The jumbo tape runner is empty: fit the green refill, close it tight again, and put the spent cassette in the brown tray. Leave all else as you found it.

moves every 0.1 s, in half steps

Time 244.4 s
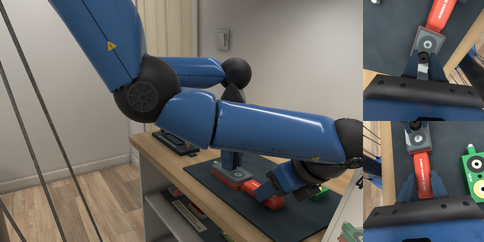C518 R544587385466574558587500550033e487521350 L529583410500600500429500429025e454515434

L500500500500442500500
L500500500500480500500
hold
hold
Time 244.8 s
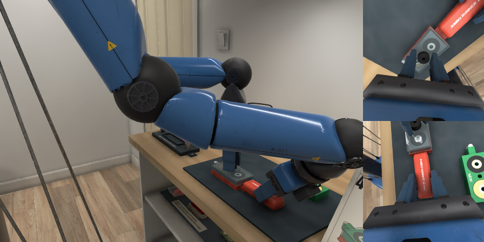C518 R544587385466574558587501550033e487521350 L529583410500600500450500413032e454514434

hold
hold
hold
L500498500500544500500
L500498500500588500500
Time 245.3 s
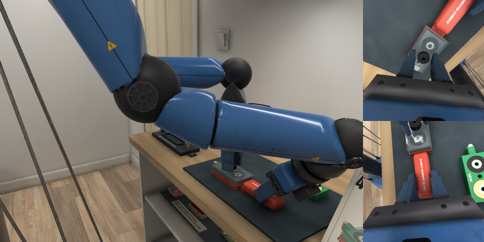C518 R544587385466574558587501550033e487521350 L529583410500600500431500428035e454514434

L500500500500602500500
L500500500500600500500
L500500500500600500500
L500500500500602500500
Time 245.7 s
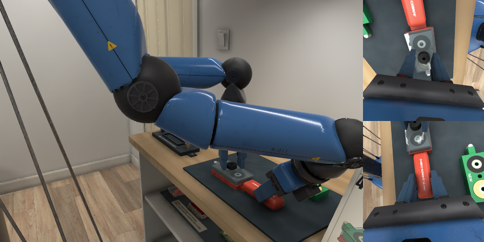C518 R544587385466574558587501550033e487521350 L529583410500600500400500497035e454514434

L500500500500602500500
L498498501500602500500
L498498501500602500500
L500500500500602500500
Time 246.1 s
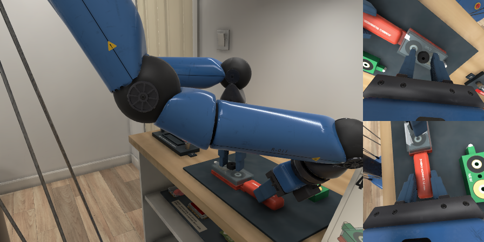C518 R544587385466574558587501550033e487521350 L529583410500600500427500569035e454515434

L500500500500602500500
L500500500500602500500
L500500500500602500500
L500498500500602500500
